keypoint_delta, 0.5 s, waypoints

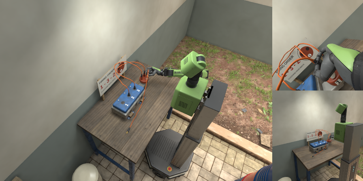R 111 1188 1147, -89 21 -40, -40 3 91, 3, tips 18 34 106, 23 58 108, 6 45 63, -10 43 56. Base. Camera 1389, 1 78 62, 100 -1 0

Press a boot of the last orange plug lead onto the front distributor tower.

R500501499497502505501502497t504510495i498488493m500500500r500499500 B500500500
